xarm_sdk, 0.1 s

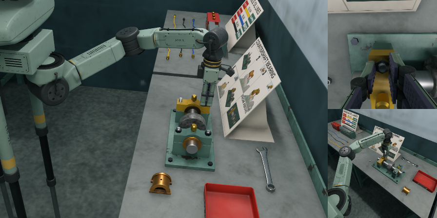R 796 105 984, 0 0 -100, 0 -100 0, 18. Base. Camera 683 -1016 1651, -3 84 -55, 99 8 6
arm.set_servo_cartesian([796.3, 105.4, 984.4, -180.0, 0.0, -0.2])
arm.set_gripper_position(130)
base.move(0.0, 0.0, 0.0)

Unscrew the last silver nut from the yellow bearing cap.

arm.set_servo_cartesian([795.7, 104.6, 984.4, -180.0, 0.0, 1.8])
arm.set_gripper_position(0)
base.move(-0.1, -0.2, 0.0)
